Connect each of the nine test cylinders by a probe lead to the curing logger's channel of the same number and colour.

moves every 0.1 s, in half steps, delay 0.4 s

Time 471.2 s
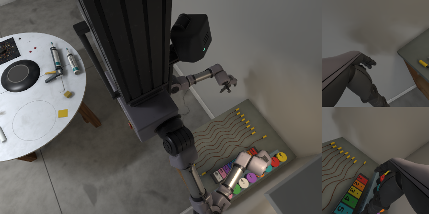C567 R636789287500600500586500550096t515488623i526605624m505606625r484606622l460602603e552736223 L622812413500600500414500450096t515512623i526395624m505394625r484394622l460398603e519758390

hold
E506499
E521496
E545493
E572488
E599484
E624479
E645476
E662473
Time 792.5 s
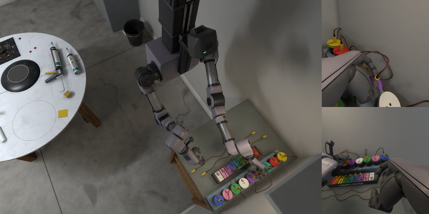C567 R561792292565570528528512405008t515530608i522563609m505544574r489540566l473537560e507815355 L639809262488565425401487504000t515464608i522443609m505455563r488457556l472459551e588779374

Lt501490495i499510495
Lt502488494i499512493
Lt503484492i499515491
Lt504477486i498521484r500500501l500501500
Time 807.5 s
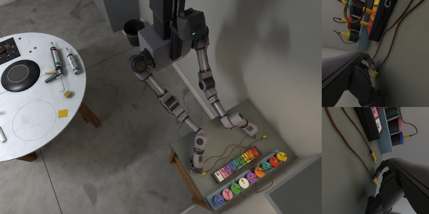C567 R553841280448580472540493408028t516517609i524576610m505544574r489540566l473537560e519803379 L663841343551581531440507580028t515483609i523425610m505457574r489460566l473462559e583803417

R502500497495502504500t501511495i499489494m500500497r500500497l500500497 L499502497503500495500t501501499i500505498m500500499r500500499l500500499
R502500497497502505500t501513495i499487494m500500497r500500497 L500498496503500495500t501495496i499511494m500500497r500500497l500500498
R503500495497500505500t499494502i500503503m500500502r500500501l500500502 L502500497504500493500t502488494i499516491l500500497
R502500497496500507500t499493503i500504504 L502502497503500492500t501487495i499513494m500500497r500500497
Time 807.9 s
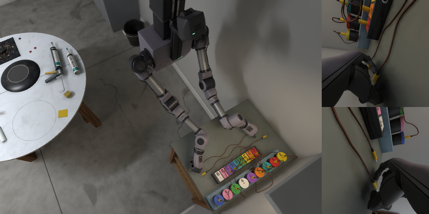C567 R552841279444577469540493409012t516528608i523566609m505544574r489540566l473537560e519802379 L663841344554577533440508580011t515472609i522435610m505457574r489460566l473462559e583803417

R503502499496500507500t501500500i500498501m500500501r500500501l500501501 L500502496502500494500t499504502i500495504m500500502r500500502l500500502
R504502498t501511496i499488495m500500497r500500497l500500497 L500504496502498497500t501503501i501495505m500500501r500500501l500500502
R504504498496500502500t500500501i500501501m500500501r500500501l500500501 L502504497502498497500r500499501l500500501
R502504497t499497502m500500501l500500501 L502504497499500497500t500500501i500495502m500500502r500500502l500500501
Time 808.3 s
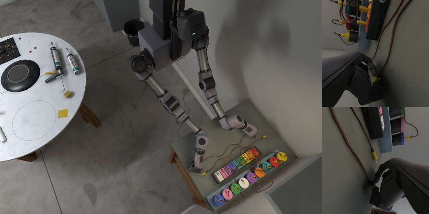C567 R552841278441574467540491409004t516533606i522560607m505543573r489540564l473537558e520801378 L664841343558574535440509580001t516467606i522445605m505456572r489460563l473462557e583801416

R502504497t500496502i501507503m500500502l500500502 L501504498r500500502
Rt500498501
Li500497501
Ri500501501 Li500497501
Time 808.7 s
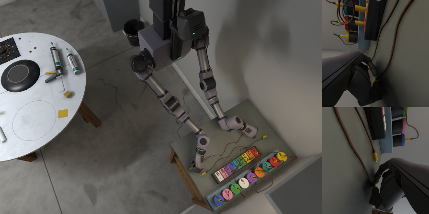C567 R553842278439571466540490409002t516533607i522557607m505543573r489540564l473537558e520800377 L664842342560572536440510579006t516470608i522441609m505456573r489460564l473462558e584800415

Rt500501500 L500502500
Li500497501
hold
Li500497502
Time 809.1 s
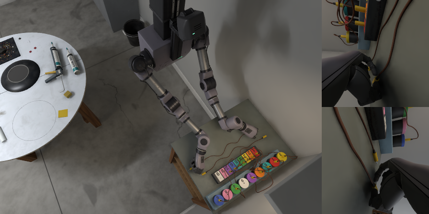C567 R553842277439571465540490409008t515530609i522562609m505543574r489540566l473538559e520799376 L664842342560572536440510580006t515469608i522439609m505457575r489460566l473462559e584800415

hold
Rt500501500i500499501 Lt500498500i500500501
Rt500505500i500495500 Lt500495500i499504501
hold
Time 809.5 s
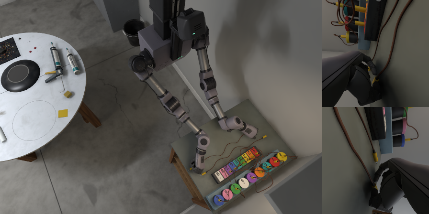C567 R553842277439571465540490409007t516531609i522562609m505543574r489540566l473538559e520799376 L664842342560572536440510580007t515469608i522438609m505457575r489460566l473462559e584800415

Ri500495500 Lt500496500i499505500
Rt500500499i500495500 Lt500497500i499505500
Rt501503497i500495497m500500499r500500499l500500499 Lt500502500i500501500
Rt501510494i499490493m500500497r500500497l500500497 Lt501496497i499506497m500500498r500500499l500500499
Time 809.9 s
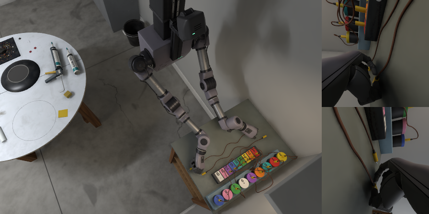C567 R553842277439571465540490409003t516533609i522560610m505543574r489540566l473538559e520799376 L664842341560572536440510580003t515466608i522440610m505457575r489460566l473462559e584800415

Rt502516492i499487491 Lt502489494i499511493m500500497r500500497l500500497
R499500502t502511495i499492495m500500497r500500497 L499502502t503484491i499514490
R501486503t502506498i500496498m500500497r500500497l500500498 L497488501t503486492m500500497r500500497
R502470504501500498500m500500497l500500498 L496472500t503484492i499515491m500500497r500500497l500500498
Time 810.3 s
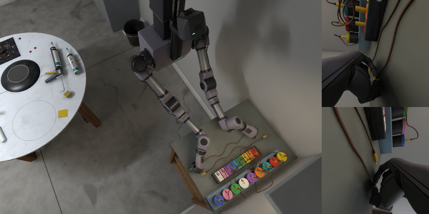C567 R553842277439571465540490409000t515534608i522556609m505544574r489540566l473538559e520799376 L664842341560572536440510580001t515465609i522442610m505457575r489460566l473462559e584800414

R508452505503502492500m500500497r500500497l500500498 L489452495494500506500t502489495i499511494m500500497l500500498
R514440509507502485500t502507497i500493497m500500497r500500497l500500498 L483440494490498512500t501493497i499507496m500500497r500500497l500500498
R514436516512502477500 L477436495484496521500m500500497r500500497l500499498
R509440520515502472500t502508496m500500497r500501497l500501498 L475440498481494526500t502492496i499509495m500500497l500499498
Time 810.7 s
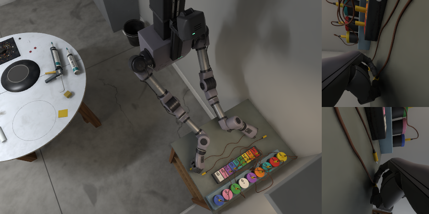C567 R553839278439572466540490409000t515535608i522557609m505544569r489540561l473538555e521800377 L664839342560572536440510580000t515464608i522443609m505456570r489460562l473462556e583800415

R505444522517504468500t502510496i499491495m500500497l500501498 L472444504479496529500t502490495i499510494m500500497r500499497l500499498
R503448525517504466500t502511495i499489494 L470446507477496533500t503488495i499512493m500500497l500499498
R502454527517502466500t503513494i499488493m500501498r500501499l500501499 L468454510480496532500t503487493i499513491
R498458529519502467500t503515492i499487491l500501499 L466456512480496532500t504485492i499515490m500499498r500499499l500499499
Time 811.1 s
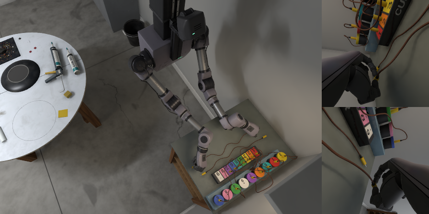C567 R556829280449581471537491408000t515535608i522556609m505544566r489540558l473538554e523800380 L660829341551581530438510578000t514464608i522443610m505456567r489460559l473462554e580800414

R496460528519502467500t504516491i499485490r500502499 L465462514478496531500r500498499l500499499
R495464527519502467500l500501499 L466464516478496531500t504484491i499516489
R492466531519502467500t504517491i499484490 L467466519480496532500
R491466532519504467500t504515492i499486491 L465466518480496532500t503485493i499515491
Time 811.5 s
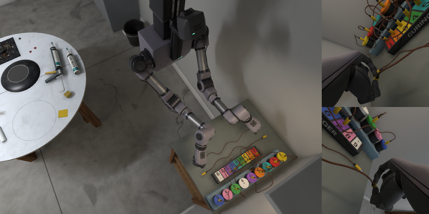C567 R557818286470594483534493406000t515535608i522556610m505544563r488542556l473539552e523801381 L652818342530594517434508575000t515464608i522443610m505456564r488459557l472461552e579801414

R492468531519502467500t504517491i499484490 L465468518478496531500t504484491i499516489
R491470532519502467500 L464470520478496531500
R490472534519502467500 L463472522480498532500
R490472534517502466500t504515492i499486490 L463472522479498534500
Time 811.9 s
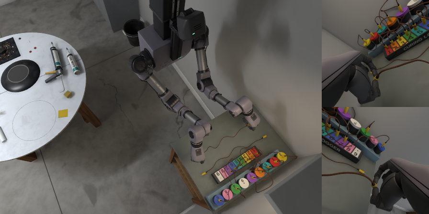C567 R557810294497600497531498405000t515536608i522556610m505545563r488543556l472540551e521802381 L643810345504600500430503571000t515464608i522443610m505455563r488457556l472460551e579803416

R491474532517502466500t504517491i499484489 L464472520478496531500
R490474534519502467500 L461472520478496531500
R489472536519502467500 L461474520478498531500
R489472536520502465500t504515492i499485490 L460474522479498534500
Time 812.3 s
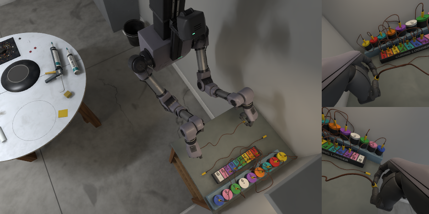C567 R556804301519598509530502405000t515536608i522556610m505545563r488543556l472540551e516806380 L635804348485598485429499570000t515464608i522443610m505455563r488457556l472460551e581806420

R489474536519500467500t504517491i499484489 L462474523480498532500
R489474536519500467500 L460472522478498531500t503485492i499515490
R492476531516502470500 L467476519482498529500t503484491i499516489
R494482525513502475500 L472482515485498524500
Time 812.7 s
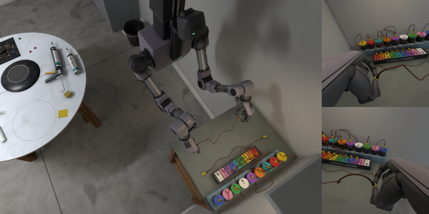C567 R555797310546586521530508405000t514536609i522556610m505545563r488543556l472540551e509810379 L625797353461586468428493569000t515464608i522443610m505455563r488457556l472460551e583810425

R496490514507500485500t504515492i499486490 L486490508491498514500
Rt503510495i499490493 L494496501497500505500t504486492i499515490
Rt503508496i499492495 Lt503491496i499510494m500499499
Lt502493497i499508495
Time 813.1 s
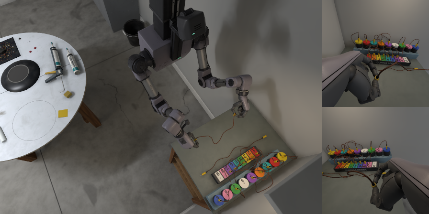C567 R554792317563572530531512406000t514536609i522556610m505545563r488543556l472540551e499815379 L617792356446572456428488569000t514464608i522443610m505455563r488457556l472460551e585815433

R500500500 Lt502493497
hold
R501500498
hold
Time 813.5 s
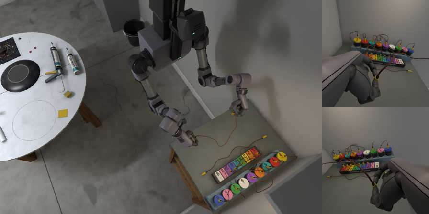C567 R554791318564570531531512406000t515535609i522556610m505545563r488543556l472540551e497816379 L616791356444570455428487569000t515464608i522443610m505455562r488457556l472460551e585815434

R501500498
hold
hold
hold
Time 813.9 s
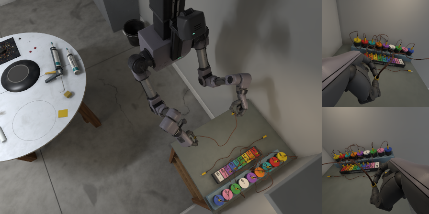C567 R554791317564570531532512406000t515535609i522556610m505545563r488543556l472540551e498816379 L616791356444570455428487569000t515464608i522443610m505454562r488457556l472460551e585815434

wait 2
B505499498
B516497493
B528495488
B532494486
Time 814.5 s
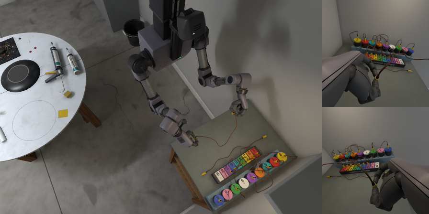C567 R554791317564570531531512406000t515535609i522556610m505545563r488543556l472540551e498815378 L616791356444570455428487569000t515464608i522443610m505454562r488457556l472460551e585815434

B523495490
hold
hold
hold
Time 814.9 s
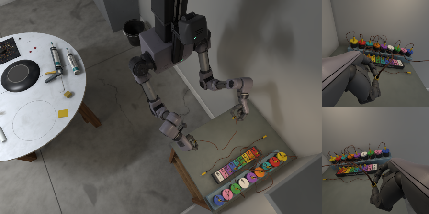C567 R554791307565570529529512405000t515535609i522556610m505545563r488543556l472540551e499815370 L617791344443570457430488571000t515464608i522443610m505454562r488457556l472460551e588815422

hold
hold
hold
hold
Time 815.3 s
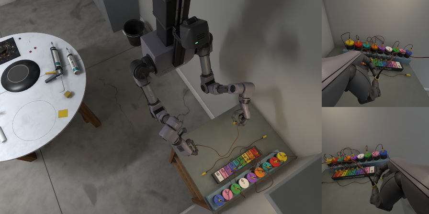C567 R553792305565570528528512405000t515535609i522556610m505545563r488543556l472540551e499815368 L617791342443570457431487571000t515464608i522443610m505454562r488457556l472460551e589815420

hold
hold
hold
hold
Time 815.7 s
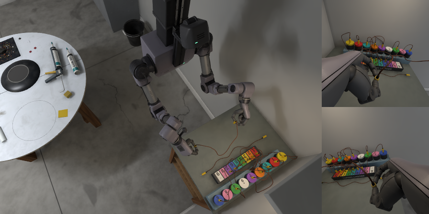C567 R553792305565570528528512405000t515535609i522556610m505545563r488543556l472540551e499815368 L617791342443570457431487571000t515464608i522443610m505454562r488457556l472460551e588815420

R524506475500502500500
R551512448501506498500
R566514434501508498500i499491494
R571518430500510500500t503511495i499489493
R573520429500510500500t503512494i499488492
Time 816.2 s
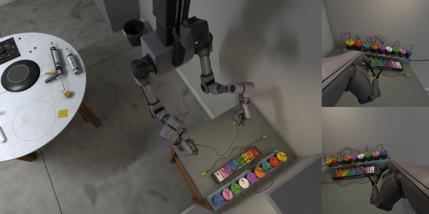C567 R554792304565570528528512405000t515535609i522556610m505545563r488543556l472540551e500815367 L616791342443570457431487571000t515464608i522443610m505454562r488457556l472460551e588815420

R575522430500510500500t503514493i499487491
R575524430498510499500t503516492i499485490
R575530430498512499500t504517491i499484489
R572538435500514500500
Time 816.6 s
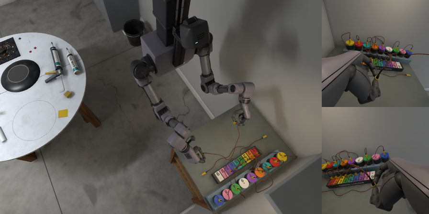C567 R567795290567570526523513404000t515535609i522556610m505545563r488543556l472540551e509807363 L616791341443570457431487571000t515464608i522443610m505454562r488457556l472460551e588815420

R569546441500514500500
R564560449498514499500
R556570459498512499500
R538570478500508500500
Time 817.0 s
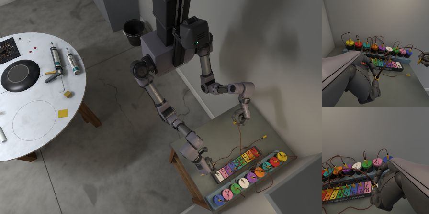C567 R583801276569569521517514402000t515535609i522556610m505545563r488543556l472540551e517798357 L617791341443570457431487571000t515464608i522443610m505454562r488457556l472460551e588815420

R523564492
R509542501
R503516502498502499500t503515492i499486490
Rt502510495i499490493
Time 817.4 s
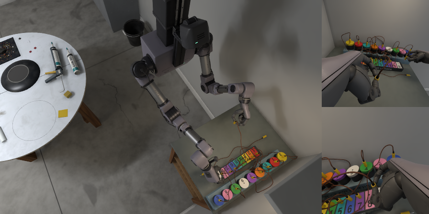C567 R595814266570569517509514401000t515535609i522556610m505545563r488543556l472540551e521789354 L617791342443570457431487571000t515464608i522443610m505454562r488457556l472460551e588815420

Rt502508497i499492495
hold
hold
hold
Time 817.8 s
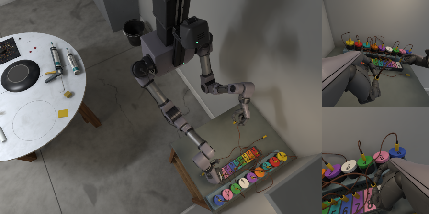C567 R597821265571569515508514401000t515535609i522556610m505545563r488543556l472540551e522790354 L617791341443570457431487571000t515464608i522443610m505454562r488457556l472460551e588815420

R499500502
hold
hold
hold
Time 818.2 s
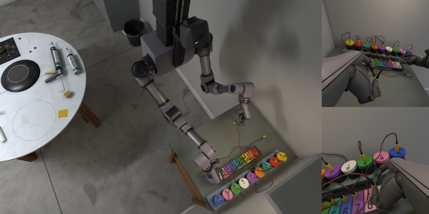C567 R597821266571569515508514401000t515535609i522556610m505545563r488543556l472540551e522790354 L617791341443570457431487571000t515464608i522443610m505454562r488457556l472460551e589815420

hold
R508510493
R518522489499500497500
R524522491
R524516495t503510495i499490494
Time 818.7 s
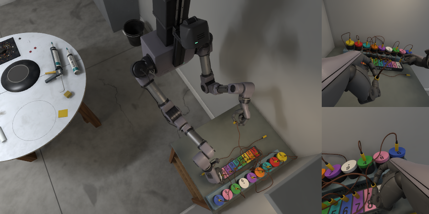C567 R597821266571569515508514401000t515535609i522556610m505545563r488543556l472540551e522790355 L617791341443570457431487571000t515464608i522443610m505454562r488457556l472460551e589815420

R524508502t502509496i499491495
R524504507t502508496i499492495
R523500509
R522500510
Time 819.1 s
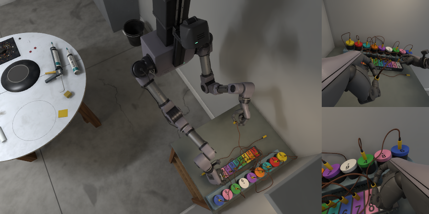C567 R601824264572568515508513401000t515535609i522556610m505545563r488543556l472540551e524784352 L617791341443570457431487571000t515464608i522443610m505454562r488457556l472460551e588815420

R518500513
R515502513
R512502511
R510500510
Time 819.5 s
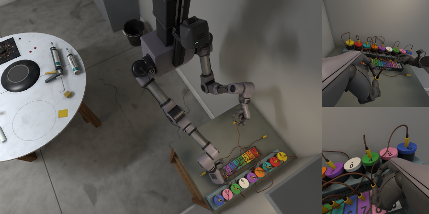C567 R607825266572568515508513401000t515535609i522556610m505545563r488543556l472540551e527780352 L617791341443570457431487571000t515464608i522443610m505454562r488457556l472460551e588815420

hold
R498500503
R490498497
R483500493
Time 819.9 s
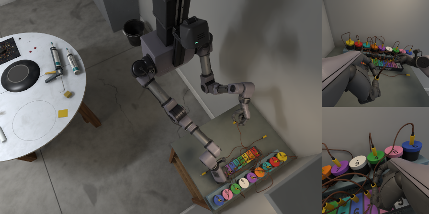C567 R609825268572568515508513401000t515535609i522556610m505545563r488543556l472540551e528780353 L617791342443570457431487571000t515464608i522443610m505454562r488457556l472460551e588815420

R482500492
R483500493
R490500494
R493500496
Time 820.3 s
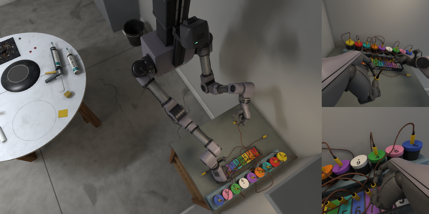C567 R608825268572568515508513401000t515535609i522556610m505545563r488543556l472540551e527782354 L617791342443570457431487571000t515464608i522443610m505454562r488457556l472460551e589815420

hold
hold
R500502500
hold
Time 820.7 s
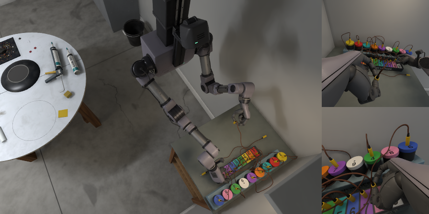C567 R605825267572568515508513401000t515535609i522556610m505545563r488543556l472540551e526784354 L617791341443570457431487571000t515464608i522443610m505454562r488457556l472460551e589815420

R500504500
R500506500
R500508500
R500506500
